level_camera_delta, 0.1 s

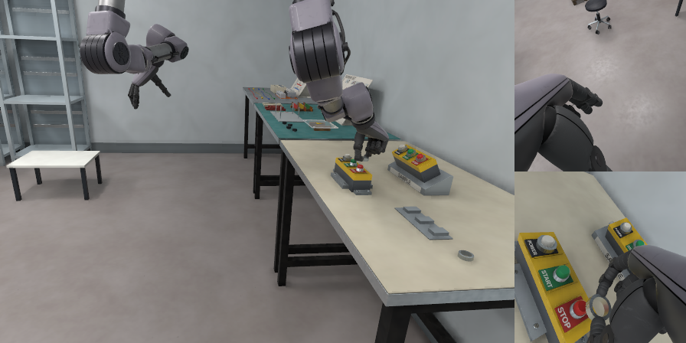R 342 314 1013, 0 100 0, 77 0 63, 14, tips 14 26 108, 22 64 110, 5 45 63, -12 43 56, -28 40 51. L -375 188 1273, 23 92 33, 95 -28 13, 96, tips 15 12 123, 26 -105 124, 5 -106 125, -16 -106 122, -40 -102 103. Base. Camera 1211, 1 34 94, 100 -4 0

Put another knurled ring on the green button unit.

R497505528500467501486t501505498i499493497m500500501r500500500l500500500 L500500500 B500500500
